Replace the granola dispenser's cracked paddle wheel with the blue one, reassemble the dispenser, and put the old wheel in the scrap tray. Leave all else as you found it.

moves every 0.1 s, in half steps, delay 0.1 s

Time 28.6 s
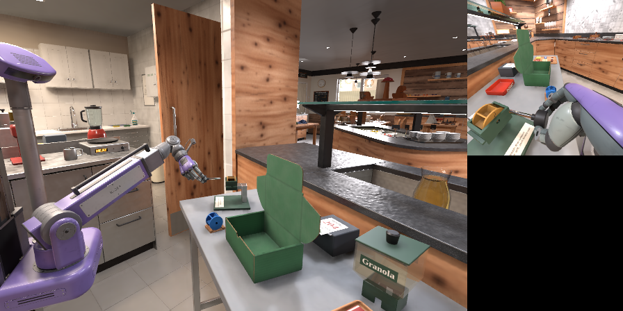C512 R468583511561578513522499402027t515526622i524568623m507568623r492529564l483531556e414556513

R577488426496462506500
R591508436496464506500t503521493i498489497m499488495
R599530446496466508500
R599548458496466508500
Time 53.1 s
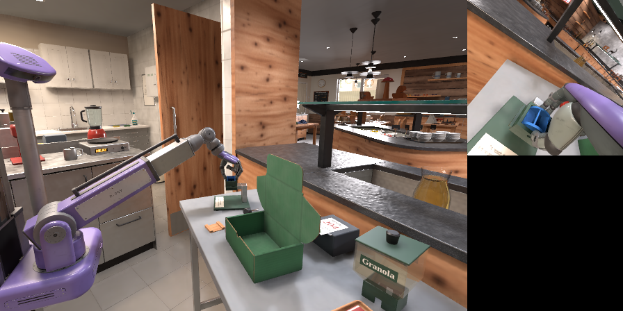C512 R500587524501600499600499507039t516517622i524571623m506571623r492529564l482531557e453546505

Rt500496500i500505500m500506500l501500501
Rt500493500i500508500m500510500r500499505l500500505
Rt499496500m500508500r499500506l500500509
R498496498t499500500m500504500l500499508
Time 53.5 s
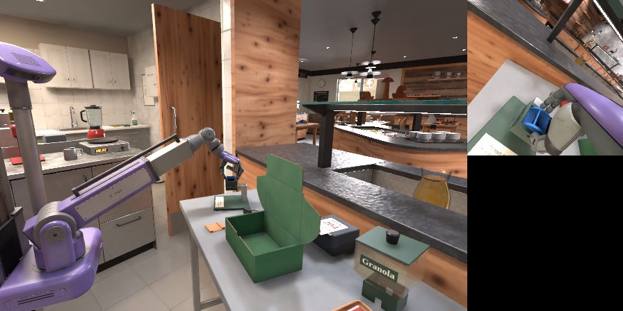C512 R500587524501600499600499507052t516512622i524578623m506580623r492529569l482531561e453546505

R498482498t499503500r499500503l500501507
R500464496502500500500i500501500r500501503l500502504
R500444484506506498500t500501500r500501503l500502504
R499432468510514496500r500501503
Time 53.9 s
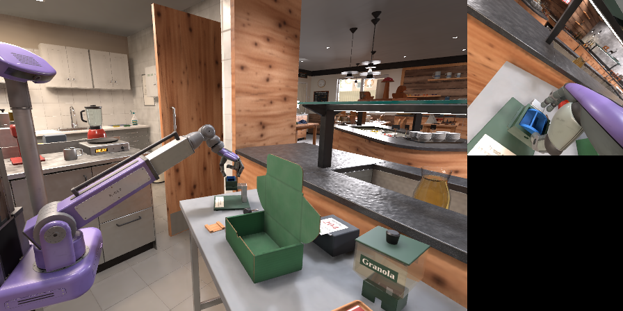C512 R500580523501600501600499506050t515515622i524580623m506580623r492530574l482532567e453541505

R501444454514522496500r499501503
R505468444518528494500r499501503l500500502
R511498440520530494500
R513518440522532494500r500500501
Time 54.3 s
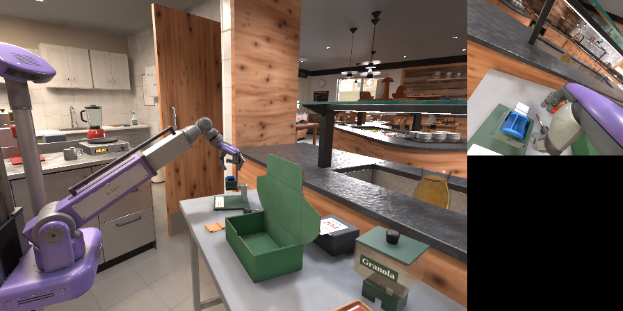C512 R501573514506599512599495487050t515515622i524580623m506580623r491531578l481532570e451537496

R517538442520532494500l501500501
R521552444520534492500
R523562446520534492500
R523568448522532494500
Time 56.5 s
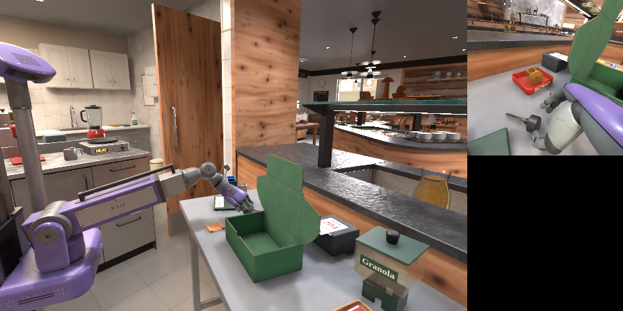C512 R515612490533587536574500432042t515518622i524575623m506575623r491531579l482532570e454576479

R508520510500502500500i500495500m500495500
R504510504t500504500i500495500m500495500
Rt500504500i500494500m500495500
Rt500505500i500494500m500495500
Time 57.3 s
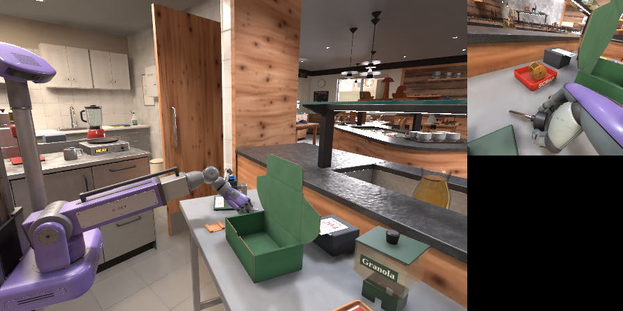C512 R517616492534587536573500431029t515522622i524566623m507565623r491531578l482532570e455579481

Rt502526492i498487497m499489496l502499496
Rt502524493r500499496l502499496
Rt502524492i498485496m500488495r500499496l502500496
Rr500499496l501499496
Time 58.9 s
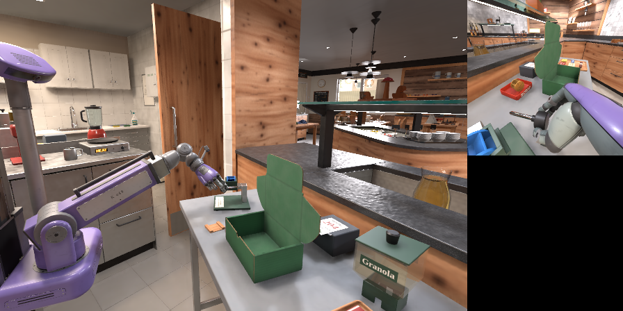C512 R486587498557579524542498409026t515523622i523565623m506564623r492528565l483531556e426560496

R409464548504530492500
R413484560504530492500
R429508571504530494500
R447532575504530496500
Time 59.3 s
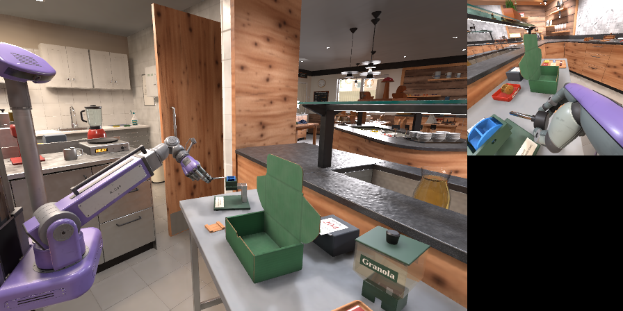C512 R469583510566574513522498402026t515523622i523565623m506564623r492528565l483531556e413559511

R469544571504526500500
R489546556502520500500
R509534538502512500500
R522518522
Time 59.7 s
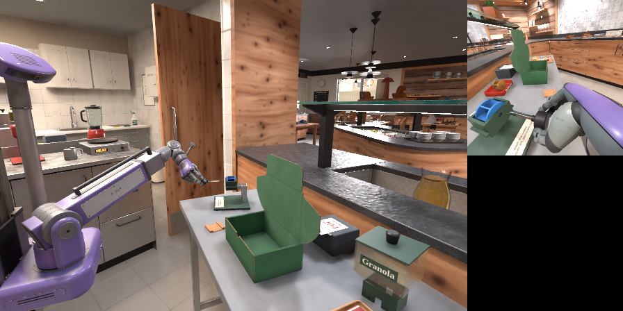C512 R466592521568573505507500400026t515523622i523565623m506564623r492528565l483531556e414565526

R522504508
R512500500500500502500
R504498498
hold
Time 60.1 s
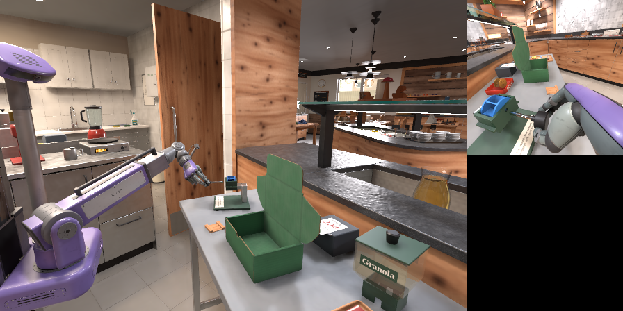C512 R469593523567574504507500400026t515523622i523565623m506564623r492528565l483531556e417565528

hold
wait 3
R506498496
R510498496
R514498496
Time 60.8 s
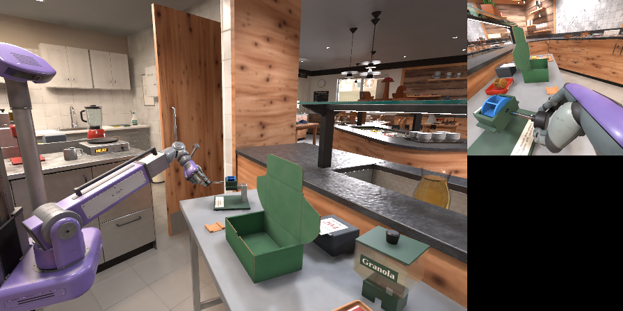C512 R470593522567574504507500400026t515523622i523565623m506564623r492528565l483531556e418565528

R514498498
R514498498
R514498500
R516498500
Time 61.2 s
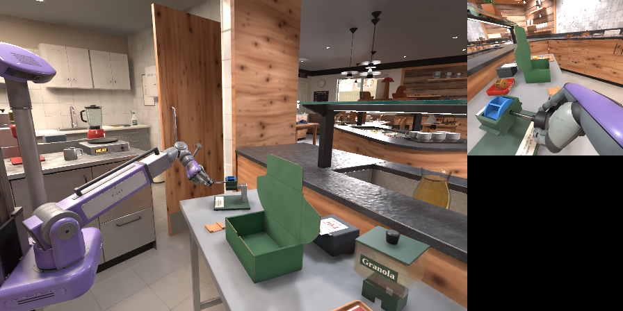C512 R473593522567574504507500400027t515523622i523565623m506564623r492528565l483531556e421565528

R518498500
R522498500
R528498499
R532498499
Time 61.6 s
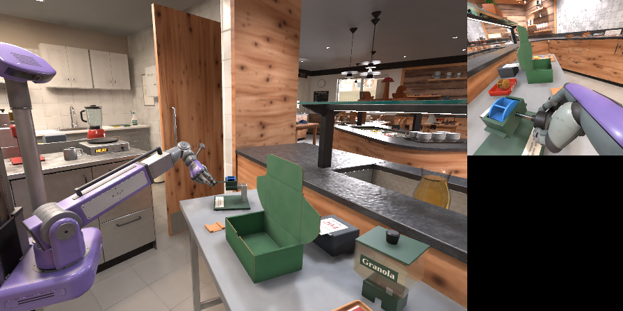C512 R478592523567574504507500400027t515523622i523565623m506564623r492528565l483531556e425565529

R532498499
R528498499
R522498500
R518498500
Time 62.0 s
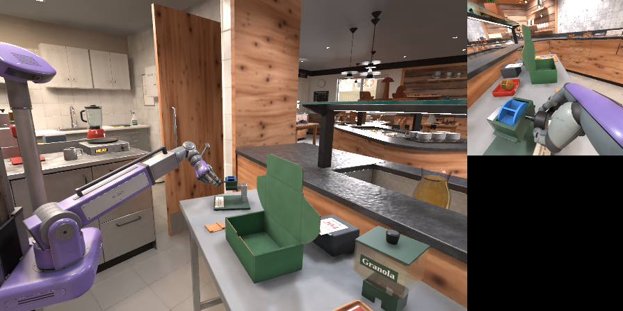C512 R484592523567574504507500400027t515523622i523565623m506564623r492528565l483531556e430565529

R514498500
R512498498
R508498498
hold
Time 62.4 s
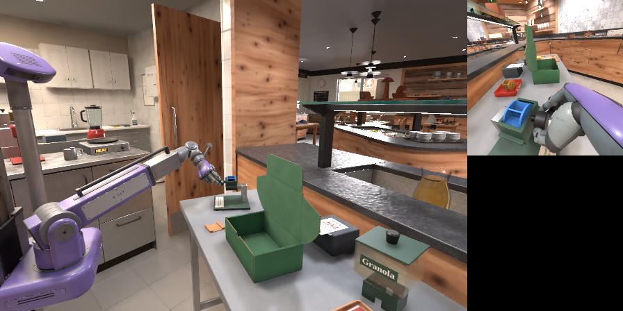C512 R486592523567574504507500400026t514523622i523565623m506564623r492528565l483531556e432565530

hold
R504500498
R506500498
R508500498
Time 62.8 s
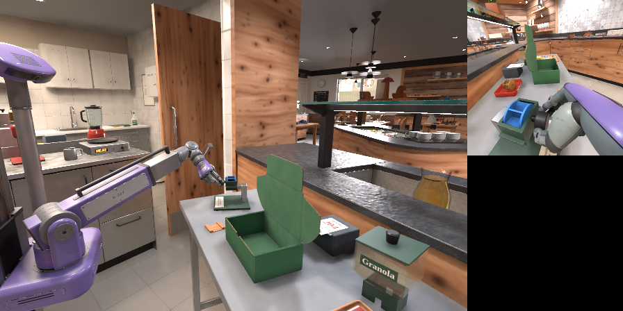C512 R486592523567574504507500400026t513523622i523565623m505564623r492528565l483531556e432565530

hold
R508500500
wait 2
Rt504523494i499490498m500492497
Rt503515498i500500499m501495498r500501499
Rt501493504i501525499m501516500r498505517l500500508
Rt503460498i502551488m500545494r495533545l497511531
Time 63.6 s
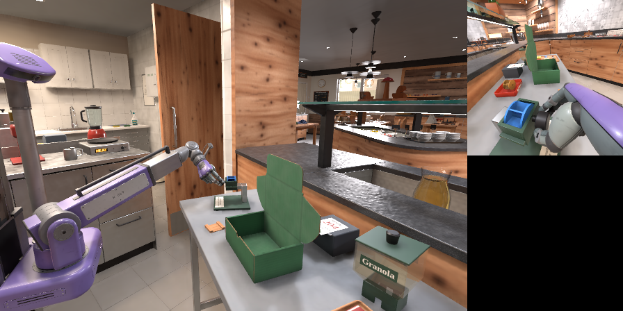C512 R487593523567574504507500400031t513524623i524571623m506568623r492529568l483530558e433565530

Rt502443486i500556479m499556486r494577545l490551544
Rt500453483i497540478m498546483r496597515l483585517
Rt497474484i496518486r500572491l489581489
Rt500490491i498507493m499509494l498544479
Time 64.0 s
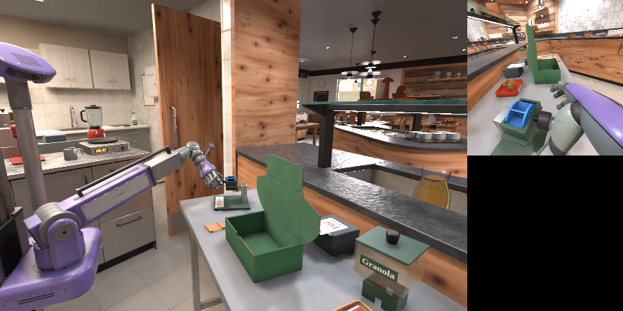C512 R488593523567574504507500400093t513465608i521629601m504627607r487627604l468616587e433565530

Rm499506495r501510493l500515485
Rt502499497l500505493
R498496496t501501500i500498502m500498502r500498502l502498502
R490486494t500504503i500495505m500495505r500494505l502496505
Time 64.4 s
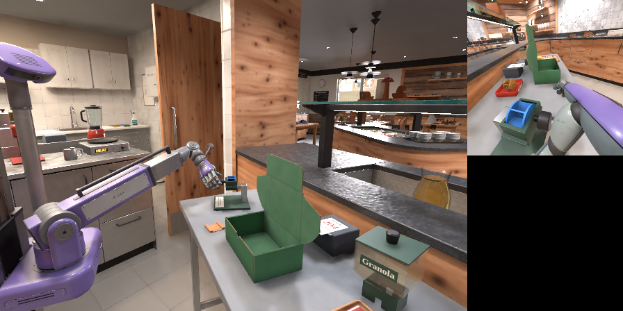C512 R487593523567574504507500400093t515463605i521630599m504631604r487632600l468623579e433565530

R482474488t500505503r500493505l501497504
R481466470502498498500t500505503i500495505m500495505r500494505l501498502
R491462446504496496500t500505503i500495504m500496503l501498502
R504462418506494494500t500502501i500499501m500498501r500498502l501498502
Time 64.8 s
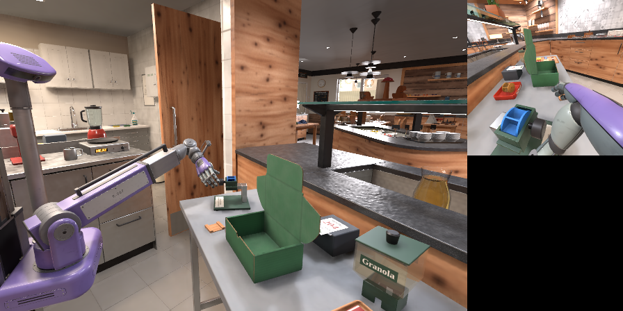C512 R485586518568573506508501400093t515469609i521623606m504624611r487624607l470618584e430560524

R516464400506492492500t500507505i500496502m500497501
R524466392506492490500t500501500i500499500m500499500l500501499
R528470389506492490500t500505503i500497502m500498501l500500501
R536474389506492488500t500499499i500500501m500501500
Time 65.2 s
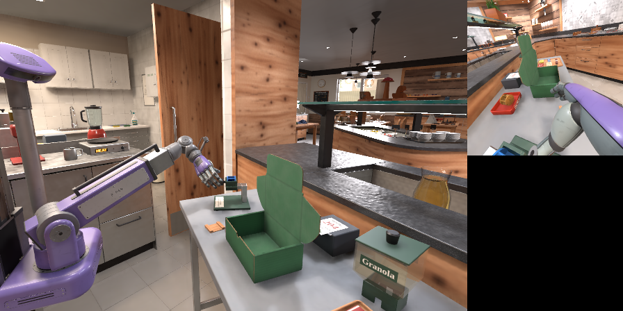C512 R489580497571569514514505401093t515473611i521621607m504622611r487623607l470618584e429556502

R542478391506492488500t500499500
R548484393504492488500i500501500m500501500
R552490395504492488500
R556494395504492488500
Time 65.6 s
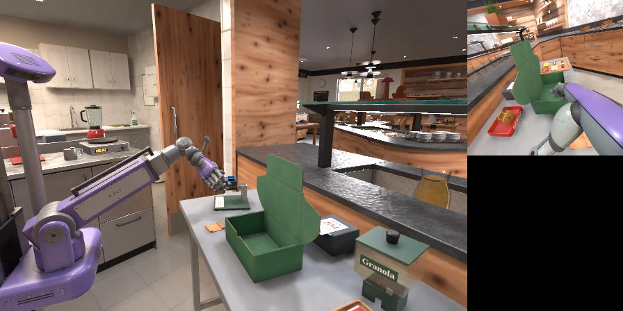C512 R498576476575562521521507402093t515472611i521621608m504623611r487623607l470617586e433556481

R558498395504492488500
R560504397504492488500
R562508399504494488500
R562510399504494488500
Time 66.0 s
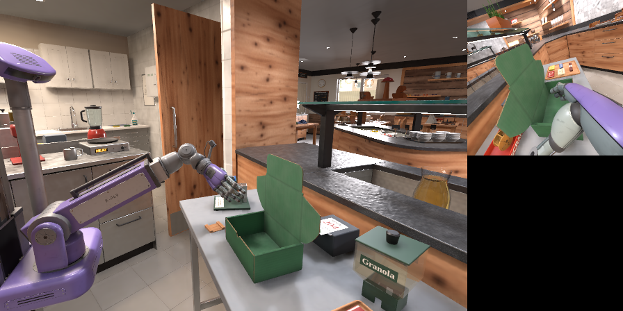C512 R511577456579555527527508404093t515472611i521621608m504623611r487623607l470617586e440560462

R558512399502494490500
R556514397502492490500
R554516397502492488500
R552518393504494488500
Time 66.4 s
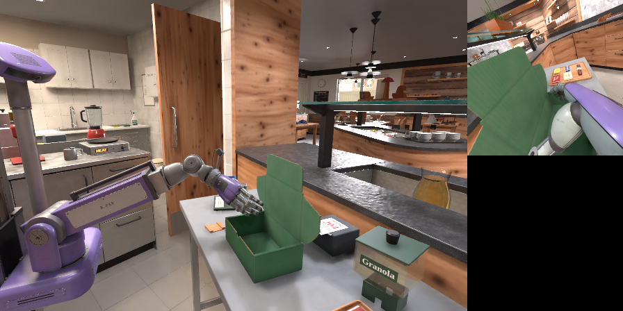C512 R522579436581549533534507406093t515472611i521621608m504623611r487623607l470617586e447564443

R548518391504494490500
R546516389504492490500
R546516391502492490500
R546516389502492488500
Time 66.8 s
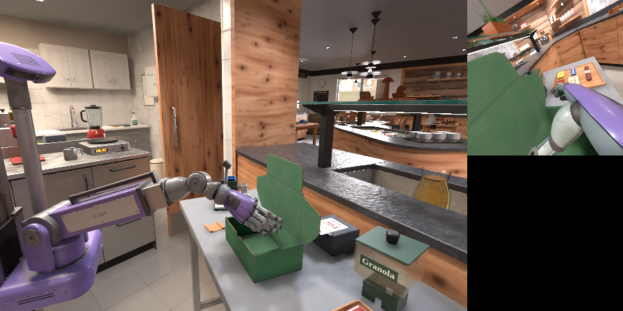C512 R532582414582543539540507409093t515472611i521621608m504623611r487623607l470617586e454569423

R544518391504492490500
R546518391504492490500
R548516391504492488500
R550516393504492486500
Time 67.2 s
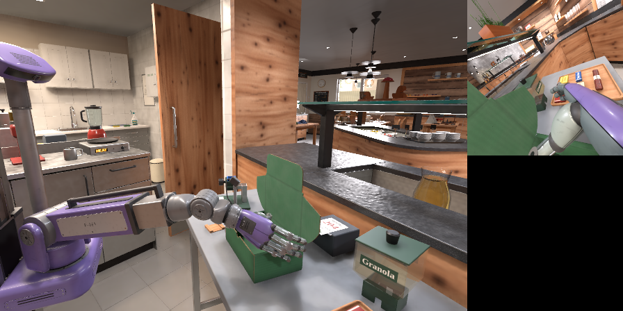C512 R542586390582534546547506412093t515472611i521621608m504623611r487623607l470617586e462575402

R554516395506492486500
R560516401506490486500
R568514409506490486500
R579514424506492484500
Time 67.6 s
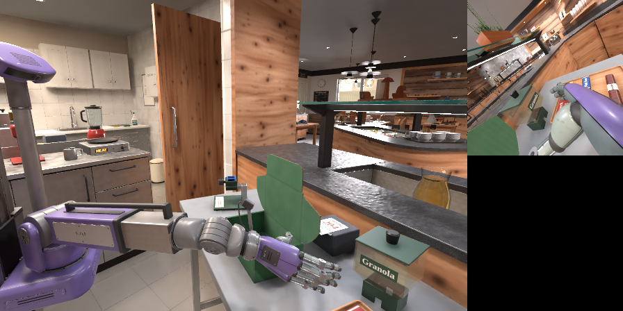C512 R553588373581525552553504415093t515472611i521621608m504623611r487623607l470617586e474581380

R589512446508494482500
R597514468508494480500
R598514484508494482500
R580512494508496486500
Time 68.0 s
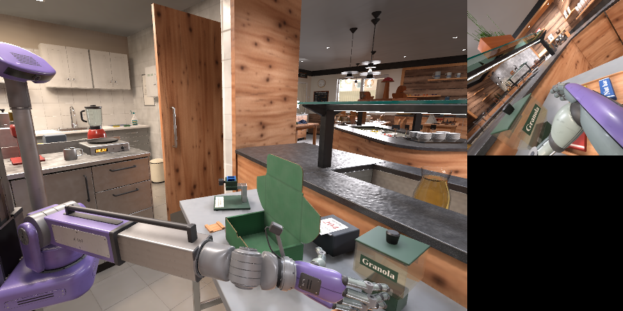C512 R572591365581512557557501418093t515472611i521621608m504623611r487623607l470617586e492589369

R554506501506498490500
R526502505
R510500504
R500498502
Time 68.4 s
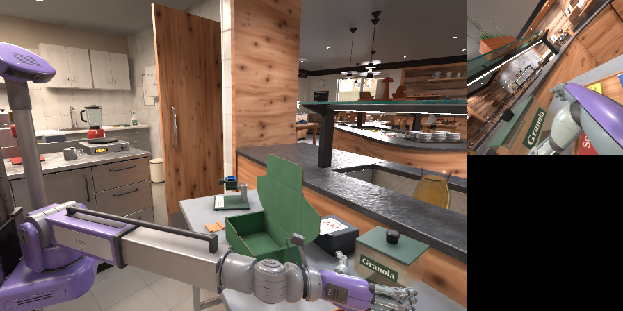C512 R579592365581507558558501419093t515472611i521621608m504623611r487623607l470617586e499592369

hold
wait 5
R498496504
hold
hold
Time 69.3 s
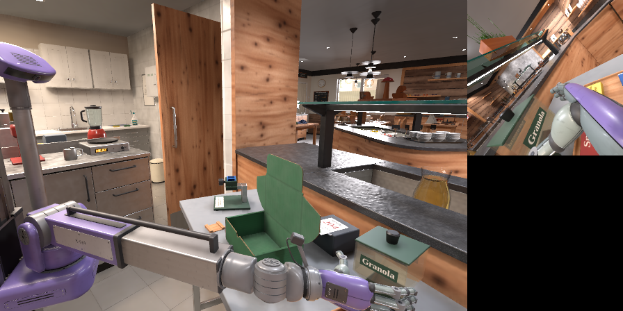C512 R579591365581507558558501419093t515472611i521621608m504623611r487623607l470617586e499592369

R498498500
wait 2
R506498508500498500500t500502503i500495503m500496503r500497503l501497503
R516500514t500505504i500493504m500494504r500495504l501495505
R530500523498496500500i500494504r500495504
R537500529498496500500i500496503m500495504r500494504l501496504
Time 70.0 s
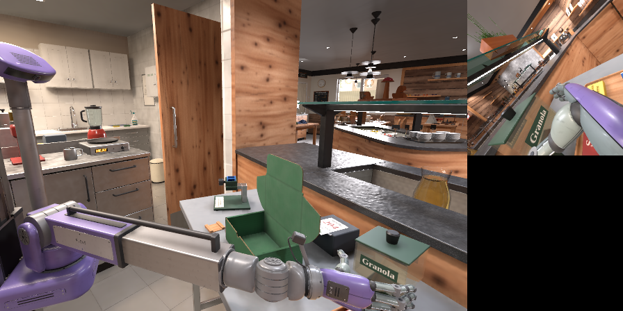C512 R581592367580508559559501419093t515475614i521616611m504619614r487620611l471614589e502592370

R533500527t500502501i500497503m500496504r500494504l500495504
R522500520t500502500i500496503m500495503r500494504
R512500510t499502500i500495503m500494503r500495503l500495503
Rt500504501i500499500m500494503r500494503l500495504
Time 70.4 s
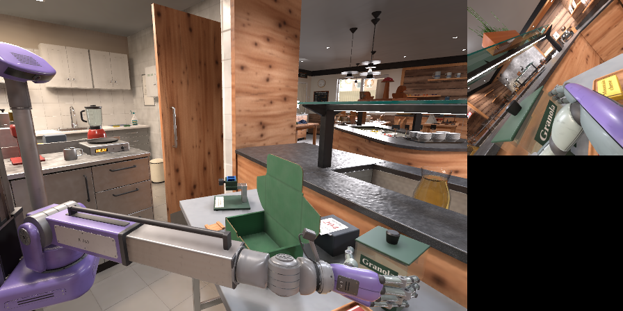C512 R588592372580508560560500420093t515479616i521611615m504612619r488612616l471607594e508593373

R498498502t500504502m500495503r500494503l500495504
Rm500496503r500497502l500496503
Rt500498500m500495502r500501500l500495503
Rt500498499i500501500m500495501r500501499
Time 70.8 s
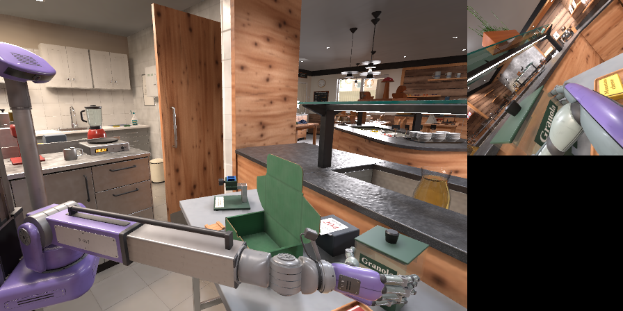C512 R588592372580508560560500420093t515482618i521612614m504607622r488610617l471602598e508593373

Rt500499499m500499500r500498500l500499500
Rt500522506i500493503m500496501r500495502l500501499
Rt501542506i499483505m500490502
Rt503554502i499477505m500484502r500494502
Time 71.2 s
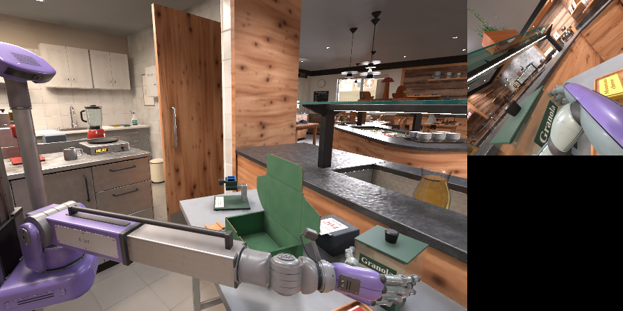C512 R588592372579508560560500420093t515484619i521610615m504606623r487610617l471601599e508593373

Rt502550500m500481501r501489504
Rt501549500i500478505m500480502l500500501
Rt500549500r501490503
R498492500502498496500t499550500
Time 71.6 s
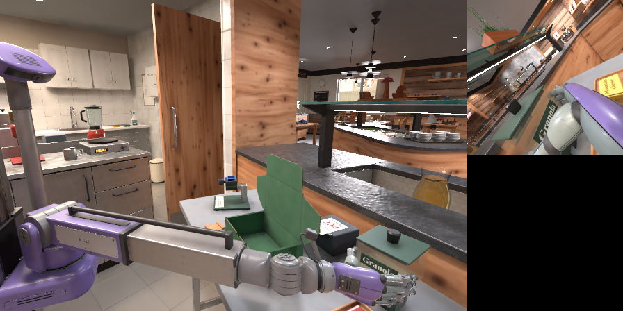C512 R588592372580508560560500420093t517486620i521608615m504606623r487609617l471601599e508593373

R494486498504498492500
R492466498506498490500
R492438500504500492500t498549499i500478505m502480502r501492503
R490410510
